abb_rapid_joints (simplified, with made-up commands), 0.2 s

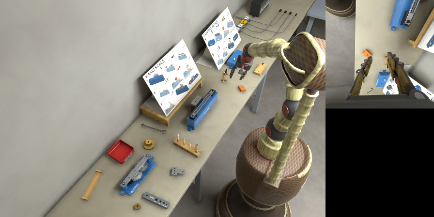R joints 46 -14 32 110 4 34 31, 385 -350 178, 25 -20 -95, 96 19 21, 50. Torso joints 163. Base. Camera 13 1050 1472, 38 -54 -75, -86 -51 -7
MoveAbsJ [46.0,-13.8,31.6,109.8,4.2,33.5,31.0], v10, fine, tool0;
g_MoveTo 50.3;
Set_torso [163.1];
Set_base [0.0,0.0,0.0];

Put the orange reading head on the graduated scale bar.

MoveAbsJ [50.7,-6.5,31.1,103.6,2.2,37.9,12.4], v300, fine, tool0;
Set_base [0.0,0.1,0.0];
